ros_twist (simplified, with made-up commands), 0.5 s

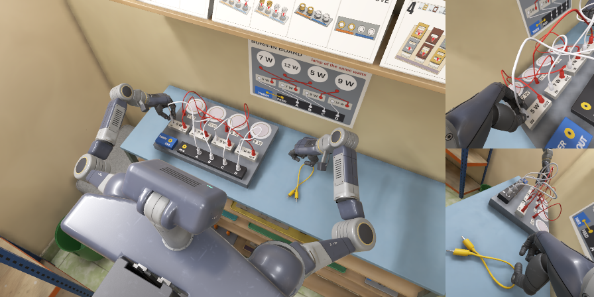R 572 -114 56, 0 0 -100, 3 100 0, 7, tips 17 31 106, 18 63 108, 6 43 75, -10 40 66, -21 39 60. L 524 449 98, -2 -23 -97, -93 37 -7, 1, tips 14 -38 124, 25 -56 127, 6 -52 124, -10 -43 56, -22 -41 51. Base. Camera -108 -265 1202, 44 33 -83, 48 -87 -9

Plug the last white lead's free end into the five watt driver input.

right_twist: {linear: {x: 0.000, y: 0.001, z: 0.000}, angular: {x: 0.00, y: 0.00, z: 0.00}}
right_gripper: {position: 0.007}
right_thumb: {thumb_x: 0.000, thumb_y: 0.000, thumb_z: 0.000}
right_index: {index_x: 0.000, index_y: 0.000, index_z: 0.000}
right_middle: {middle_x: 0.000, middle_y: 0.000, middle_z: 0.000}
right_ring: {ring_x: 0.000, ring_y: 0.000, ring_z: 0.000}
right_little: {little_x: 0.000, little_y: 0.000, little_z: 0.000}
left_twist: {linear: {x: 0.000, y: 0.000, z: -0.011}, angular: {x: 0.01, y: -0.03, z: 0.00}}
left_gripper: {position: 0.000}
left_thumb: {thumb_x: 0.000, thumb_y: 0.000, thumb_z: 0.000}
left_index: {index_x: 0.000, index_y: 0.000, index_z: 0.000}
left_middle: {middle_x: 0.000, middle_y: 0.000, middle_z: 0.000}
left_ring: {ring_x: 0.000, ring_y: 0.000, ring_z: 0.000}
left_little: {little_x: 0.000, little_y: 0.000, little_z: 0.000}
cmd_vel: {linear: {x: 0.000, y: 0.000}, angular: {z: 0.000}}
